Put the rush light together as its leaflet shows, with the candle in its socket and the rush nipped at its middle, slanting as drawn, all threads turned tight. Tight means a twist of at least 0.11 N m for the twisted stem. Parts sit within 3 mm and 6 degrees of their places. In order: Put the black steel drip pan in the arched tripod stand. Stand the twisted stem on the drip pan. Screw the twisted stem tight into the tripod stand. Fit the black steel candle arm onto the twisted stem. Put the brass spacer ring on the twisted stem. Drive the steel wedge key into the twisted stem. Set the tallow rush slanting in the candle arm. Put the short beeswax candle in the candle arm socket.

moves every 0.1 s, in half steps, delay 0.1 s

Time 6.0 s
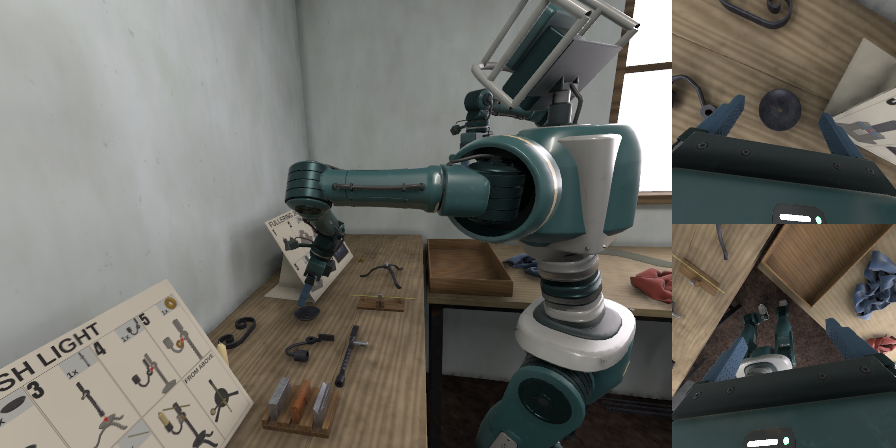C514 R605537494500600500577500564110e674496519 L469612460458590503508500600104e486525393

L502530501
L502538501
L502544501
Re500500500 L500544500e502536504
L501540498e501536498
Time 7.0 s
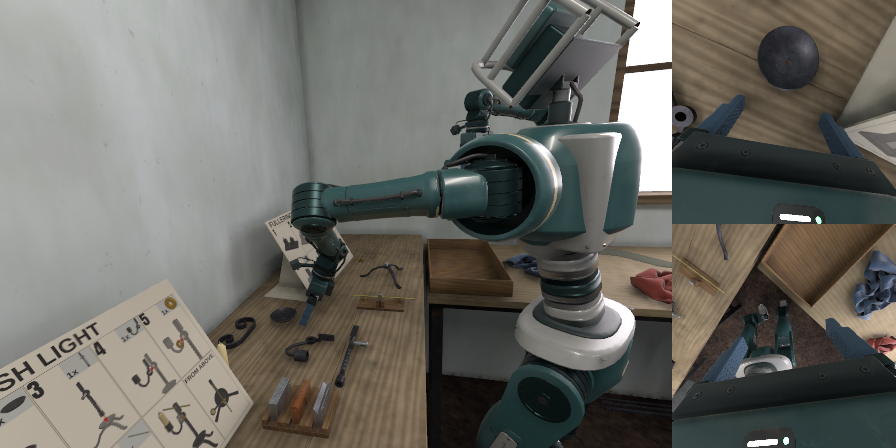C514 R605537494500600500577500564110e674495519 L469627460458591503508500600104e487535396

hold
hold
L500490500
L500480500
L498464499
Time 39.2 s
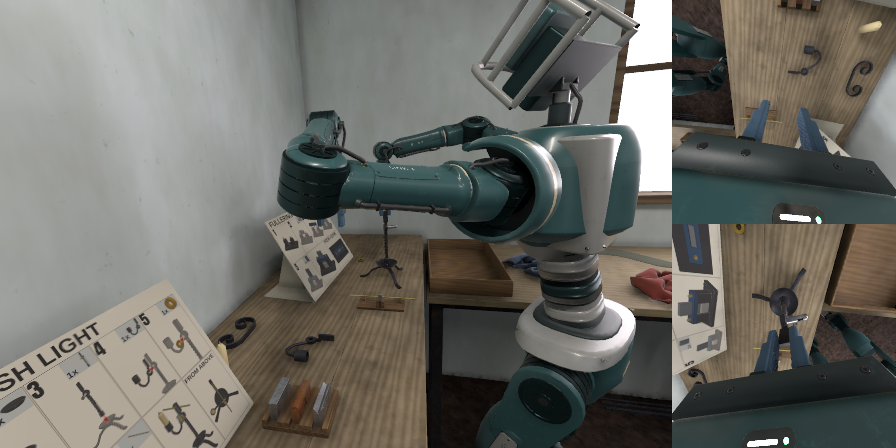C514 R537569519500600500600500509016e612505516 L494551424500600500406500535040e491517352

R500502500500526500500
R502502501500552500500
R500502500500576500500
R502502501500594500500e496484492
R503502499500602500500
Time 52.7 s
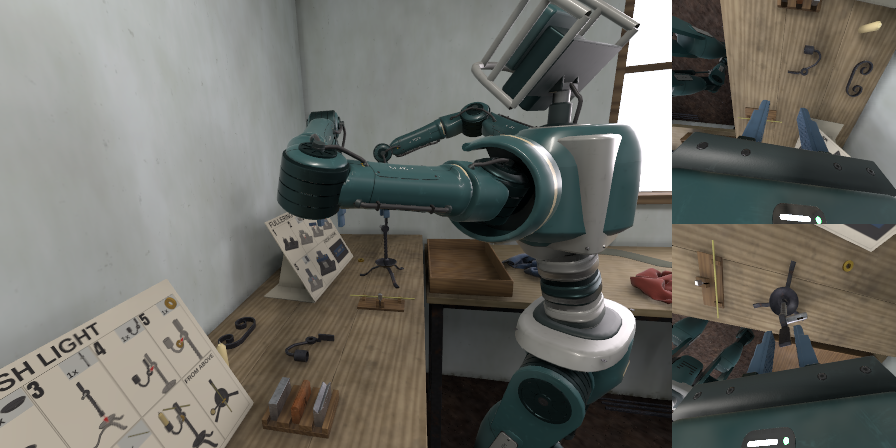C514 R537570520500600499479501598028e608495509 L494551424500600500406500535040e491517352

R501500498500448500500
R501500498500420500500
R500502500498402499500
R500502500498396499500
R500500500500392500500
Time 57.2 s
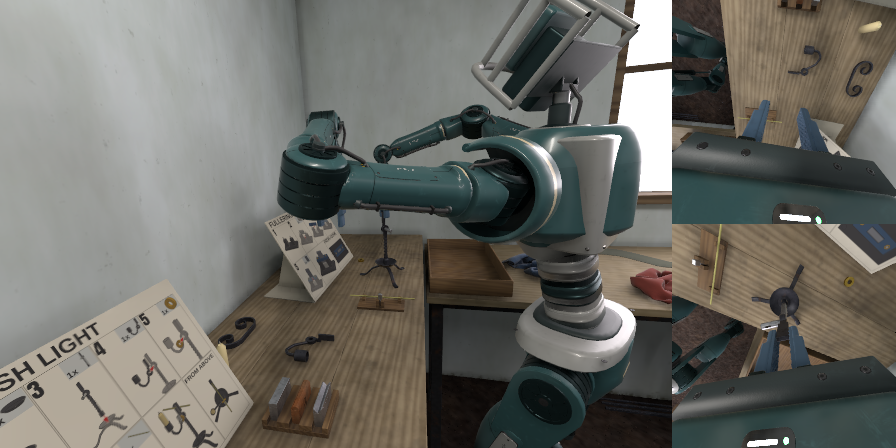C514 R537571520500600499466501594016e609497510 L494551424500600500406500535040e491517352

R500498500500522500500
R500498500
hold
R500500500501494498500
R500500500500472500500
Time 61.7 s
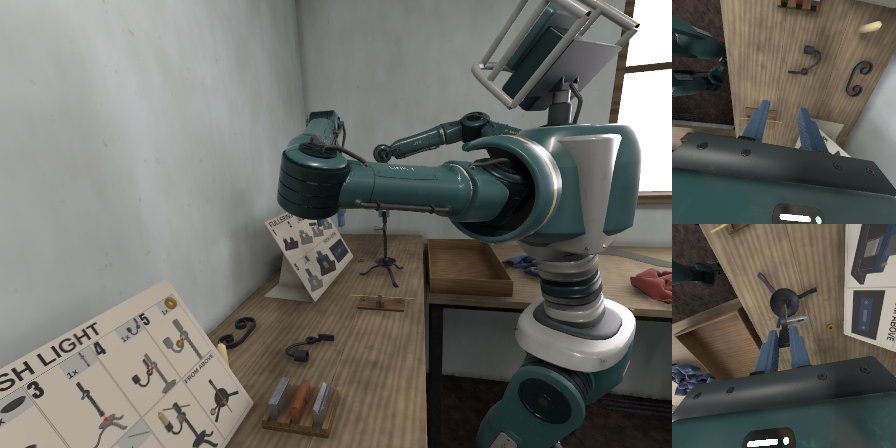C514 R537571521500600499410500544016e610502514 L494551424500600500406500535040e491517352

R502498501501610498500
R500498500501604498500
R500498500501578498500
R500496500501546498512
R503496499500522500500
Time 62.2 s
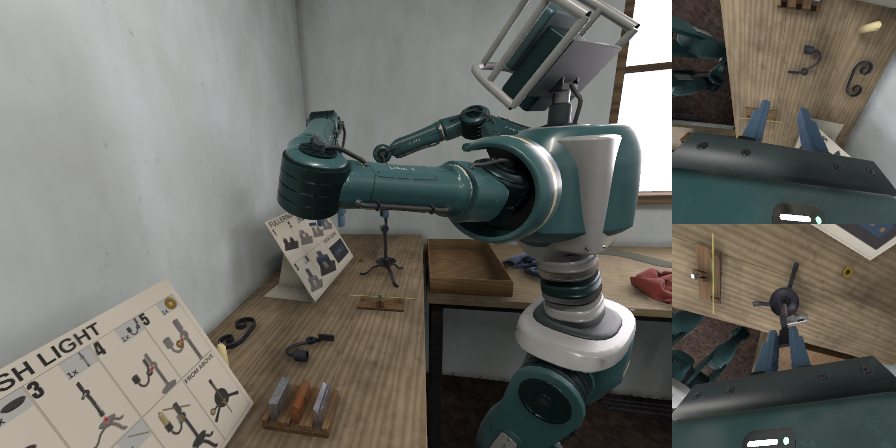C514 R537571521500600499475501597017e609497510 L494551424500600500406500535040e491517352

R503500499
hold
R500502500501496498500
R498500499501474498500
R498500499500446500500
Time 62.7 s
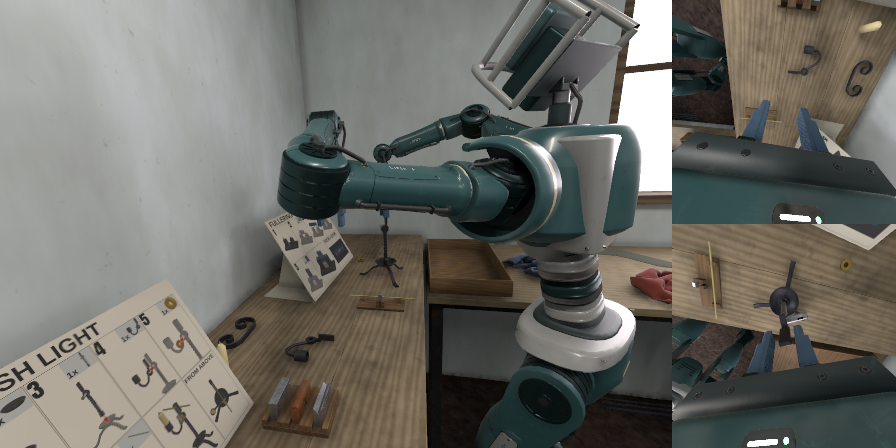C514 R537571521500600499481501598028e609497510 L494551424500600500406500535040e491517352

R500500500500420500500
R502500501500402500500
R500502500498394499500
R500502500498394499500
R500500500500394500500
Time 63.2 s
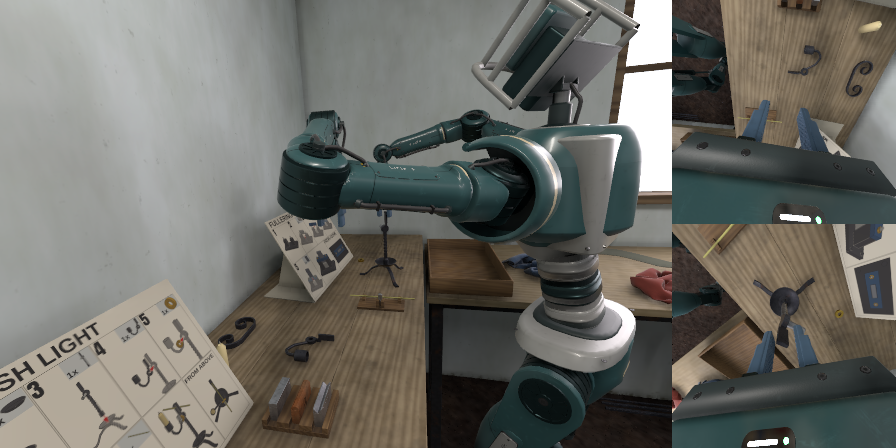C514 R537571521500600499414501551028e610500513 L494551424500600500406500535040e491517352

R498500499500394500500
R499500497500394500500e503510507
R500500500500392500500
R500500500498392499500
R500500500498394499500
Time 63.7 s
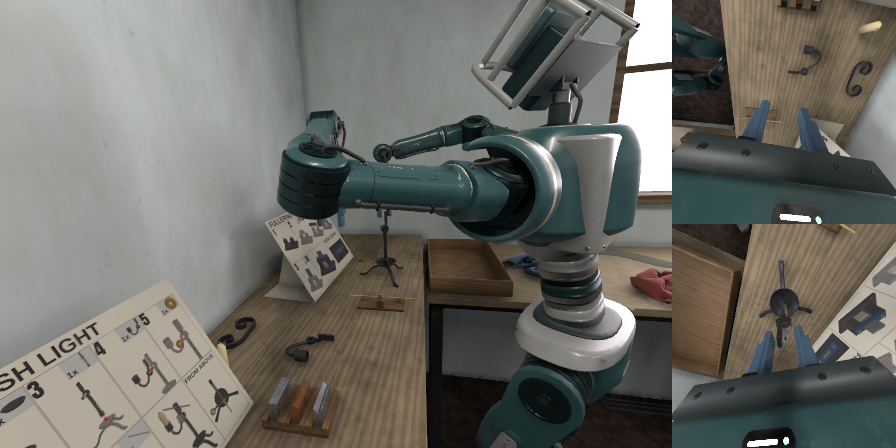C514 R537571521500600500407500464028e611504515 L494551424500600500406500535040e491517352

R500500500500392500500
R500500500500392500500
R500502500498394499500
R500500500497400501500e501506503
R500500500499424502500
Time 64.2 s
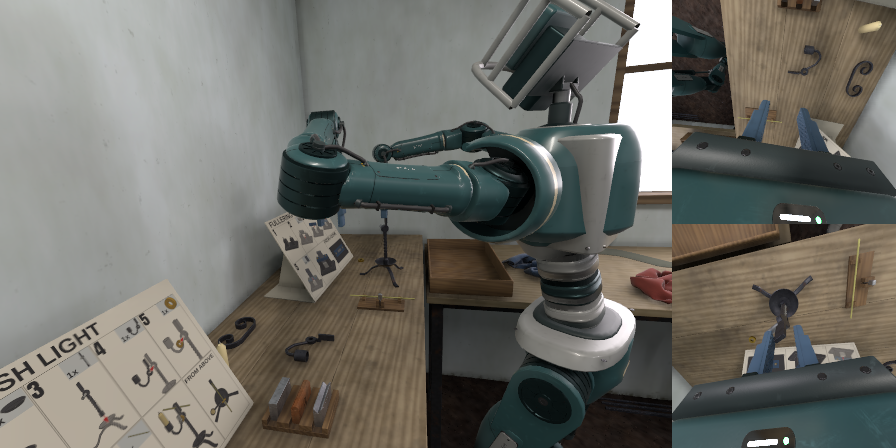C514 R537571521501600499488499401028e611509517 L494551424500600500406500535040e491517352

R500500500500454500500
R500500500500480500500
R498500499500494500500
hold
hold
R501502503500494500500
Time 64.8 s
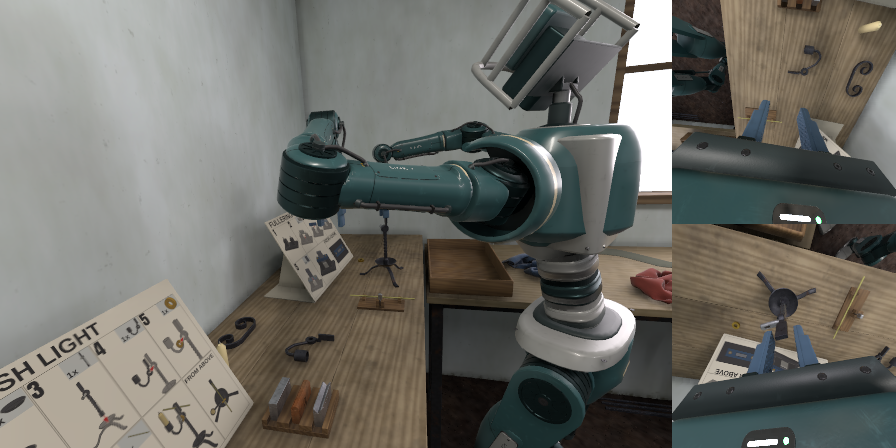C514 R537571521500600499519499402028e611509517 L494551424500600500406500535040e491517352

R500502507500490500472
R498502506500492500500
R499500502
hold
hold
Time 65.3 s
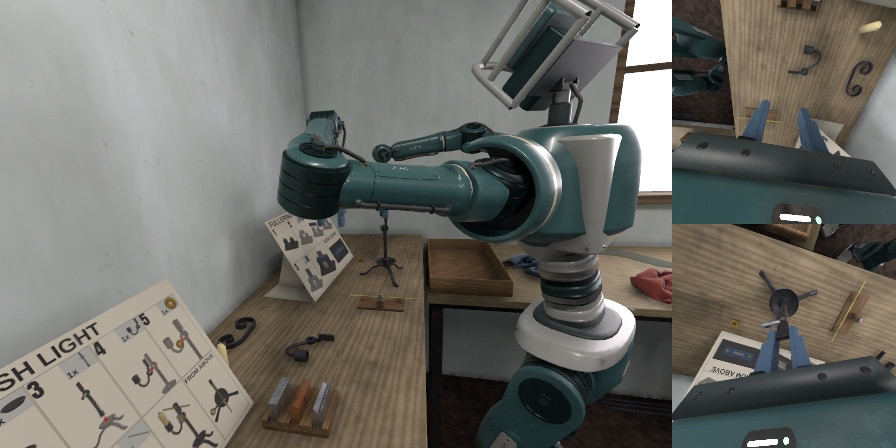C514 R537571522500600499524499403016e611510517 L494551424500600500406500535040e491517352

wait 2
R500502500
R500506500500506500500
R500506500500540500500
R501506503500574500500
R501506503500592500500
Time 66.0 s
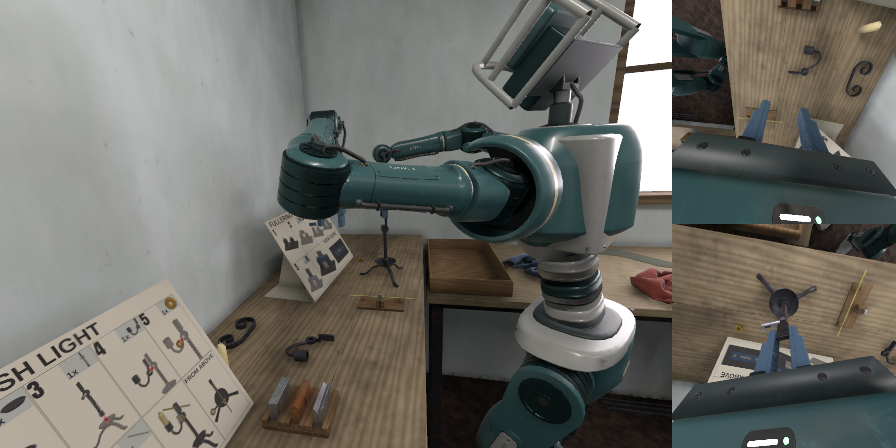C514 R537571522500600499512499401016e611509517 L494551424500600500406499535040e491517352

R501506503500596500500
R502506501502596501500
R501506503502596501500
R501506503500596500500
R499506502501594498500e497486491
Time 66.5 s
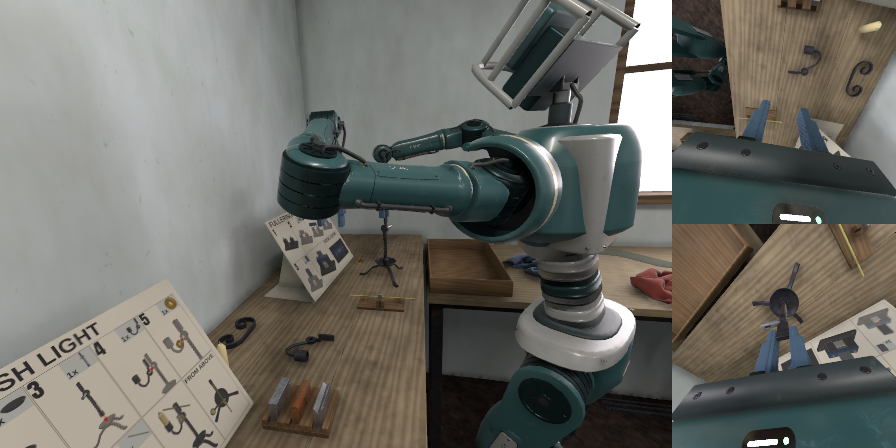C514 R537571522500600499427499432016e611507516 L494551424500600500406500535040e491517352

R500506500501592498500
R500506500501586498500
R500506500501576498500
R499506502501566498500
R499506502501554498500
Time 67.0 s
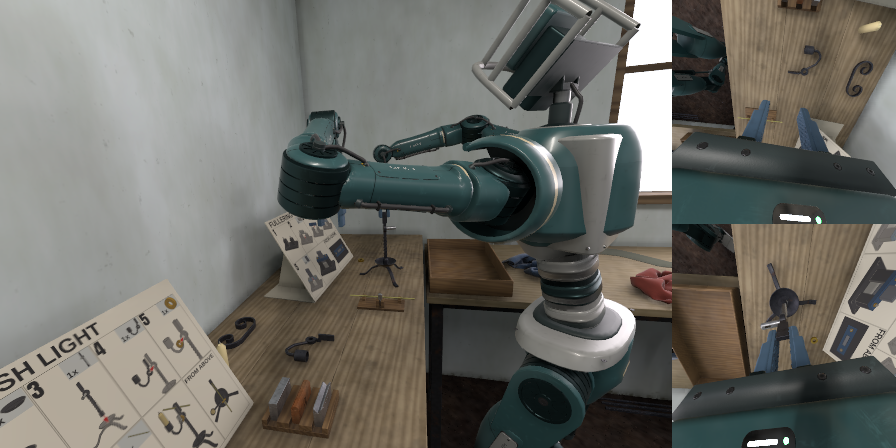C514 R537571522500600499400500502016e610504515 L494551424500600500406499535040e491517352

R499506502501542498500
R502506501501532498500
R502506501500524500500
R500506500500516500500
R500506500500510500500
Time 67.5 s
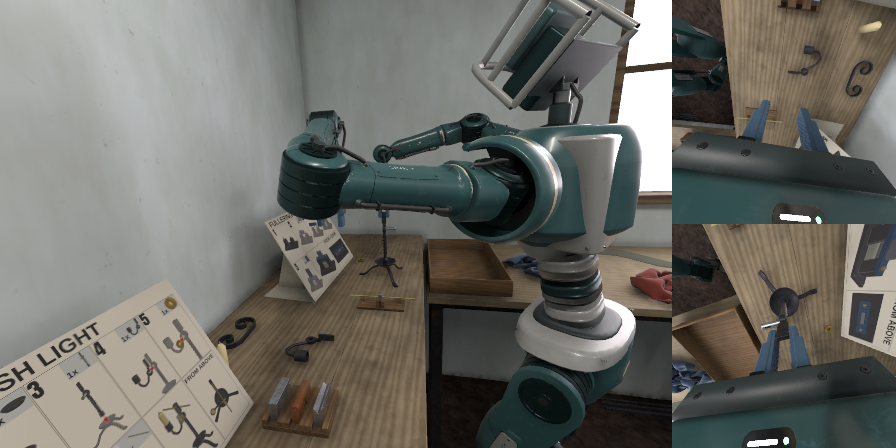C514 R537571522500600499405500532016e610503514 L494551424500600500406500535040e491517352

hold
hold
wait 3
R500506500501502498520
hold
hold
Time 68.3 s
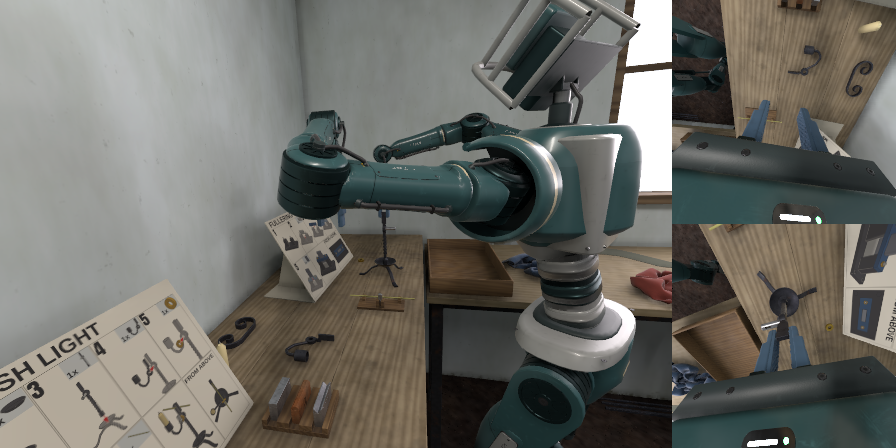C514 R537571522500600499406500535016e610503514 L494551424500600500406499535040e491517352

hold
hold
hold
R500494500 L500504500499502497494
R500482500 L500510500499506497500
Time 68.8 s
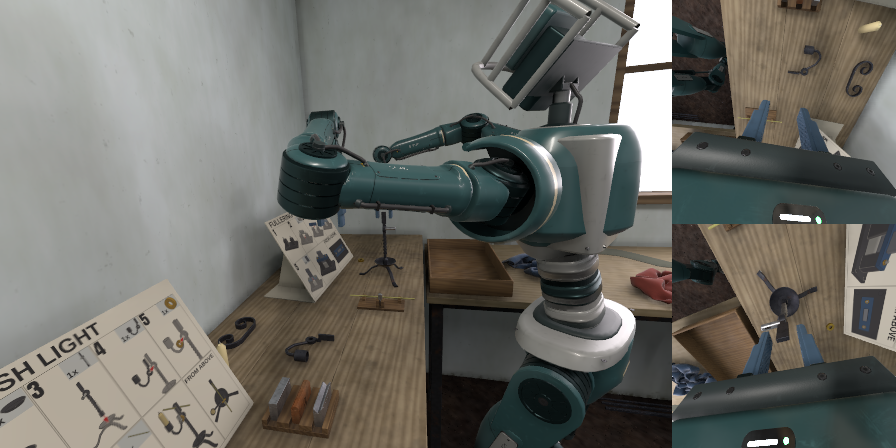C514 R537572522500600500406500535036e610503514 L494551424500600500406500535040e491517352

R504466501 L497518501501514496500
R513450502500496500500 L496528502502522494500
R534446504500488500500 L495538504503530492500
R561456506498478499500 L495542504501534491500
R585472507498470499500e585468524 L496544502502536489500
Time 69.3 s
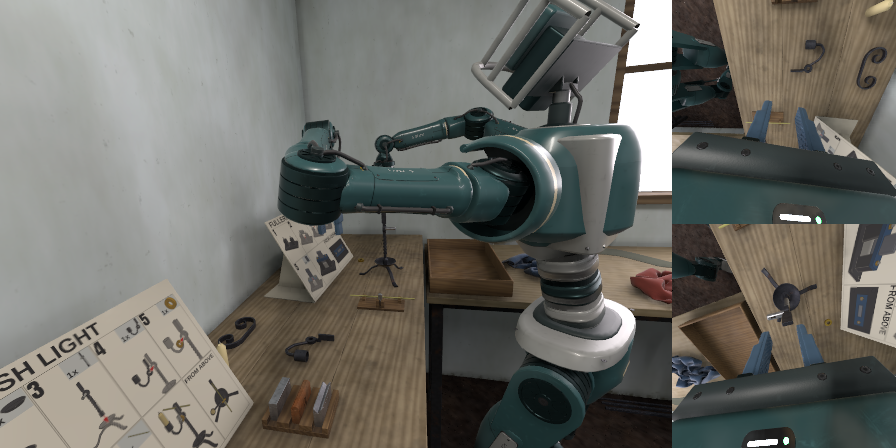C514 R540562522500600500405500531036e614498514 L493557425505600501413504550034e491519351

R601482509498464499500e601474526 L496546502502538489500
R608488509498462499500e608486526 L494546501502538489500
R610488510498460499500e612494521 L493544503501536491500
R610488510500460500500 L495544504501536491500
R611490508500460500500 L495544504502536489500
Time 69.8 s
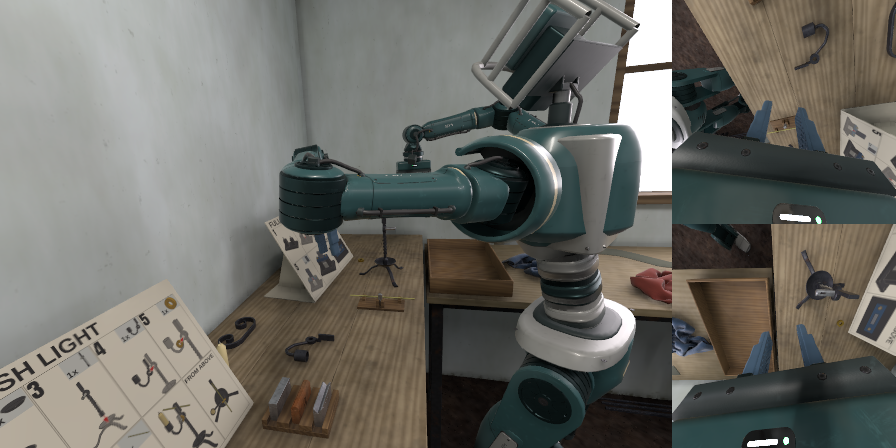C514 R567557525500600500400500499036e641492521 L492569426514599499436510576034e490522351

R611490508498460499500 L494544501502536489500
R610488510498460499500 L494544501504536491500
R610488510499460497500 L494544501504538491500
R611490508499460497500 L494544501502538489500
R605490509498462499500 L493546503501536491500
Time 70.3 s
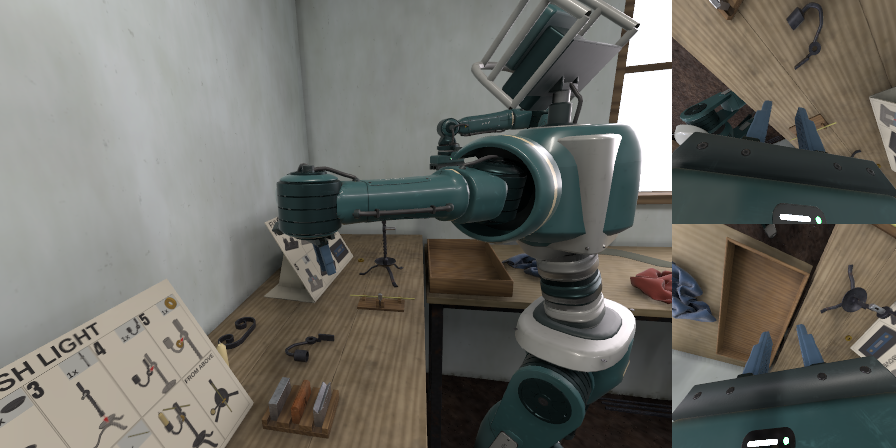C514 R596554527500600500407500463036e671498521 L490581426522597495467513593034e489525354

R598490509498464499500 L493546503501536491500
R580492507499470497500 L493544500502536489500
R557494505501480498500 L493544500502536489500
R531496504500490500500 L492546502502536489500e492508526
R512500501498496499500 L492548502501534491500e493506524
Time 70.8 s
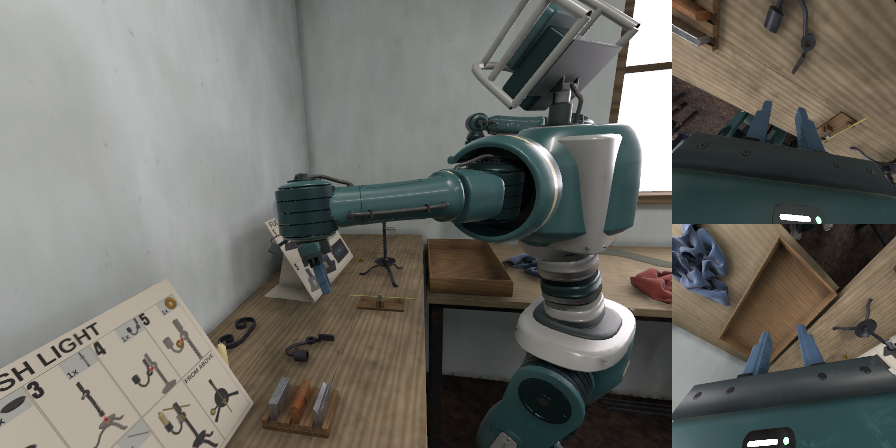C514 R619551529500600500422500438036e692510516 L488593427529595487501513599034e487528361

Re499492497 L494550501502528494500
R500500500 L496554499502520497500
L498552499502512497500
L500544500
L499532502
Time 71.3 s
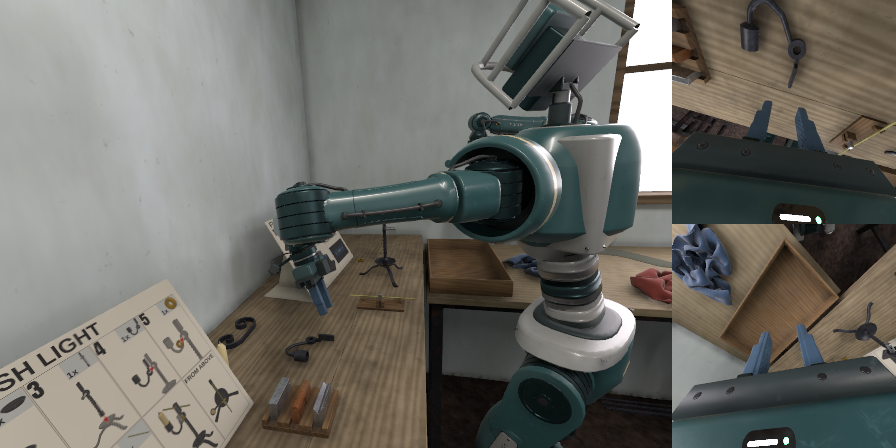C514 R621551529500600500423500437036e693510515 L487607427531593482525510596034e486532367

L500518500499500502500
L500508500
hold
hold
hold
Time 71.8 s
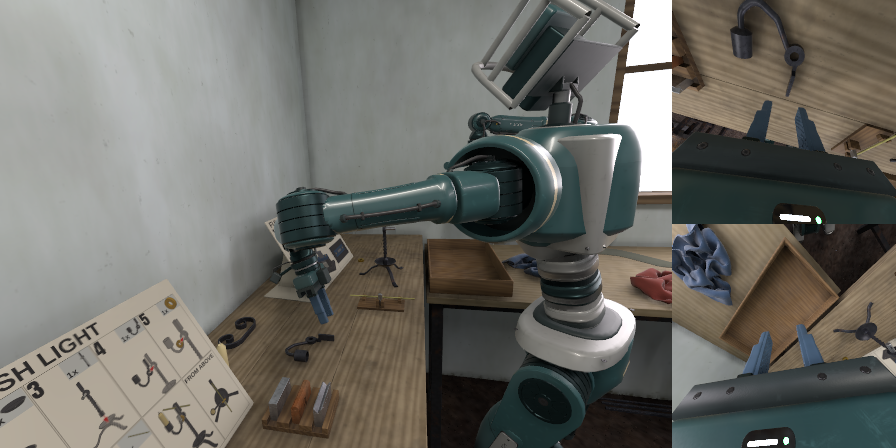C514 R621551529500600500423500437036e693510515 L487612427530593482525511596034e486534368

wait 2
L500506500
L498514499498500499500
L498526499
L497536501497500498500
L499542502
L500544500
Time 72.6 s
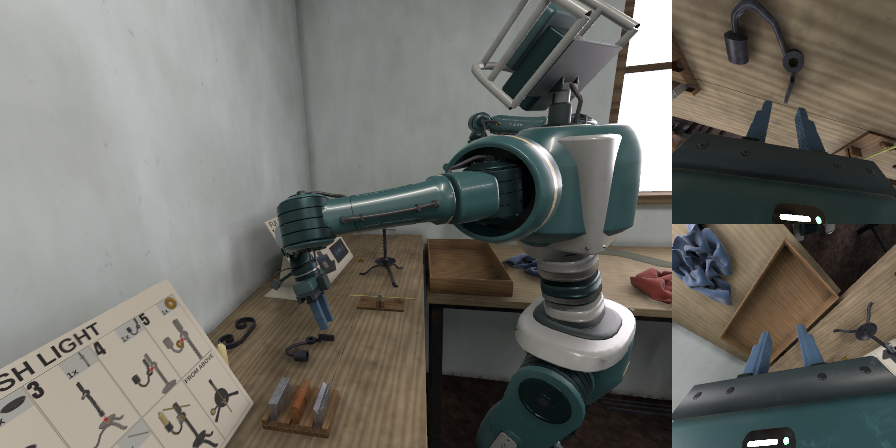C514 R621551529500600500423500437036e693510515 L487616427531593481525512596034e486536371

L500538500
L498528499
L500518500
L500510500
hold
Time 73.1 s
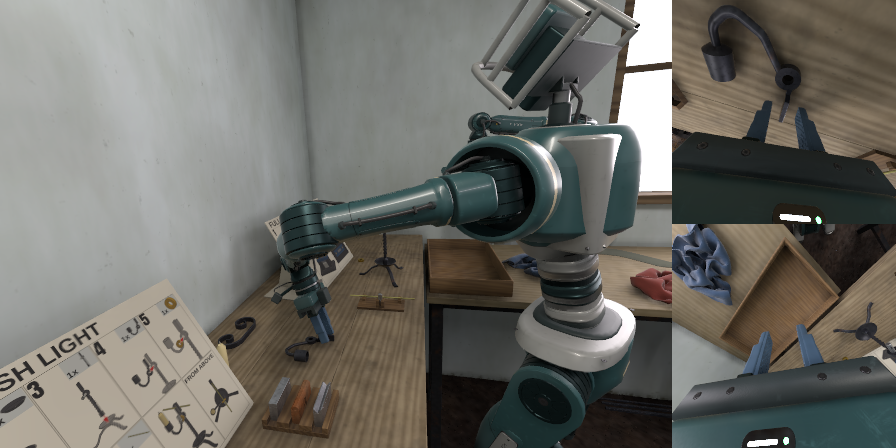C514 R621551529500600500423500437036e693510515 L487626427532593480525512596034e486540373

hold
L500500500
hold
L500500500499500502466
hold
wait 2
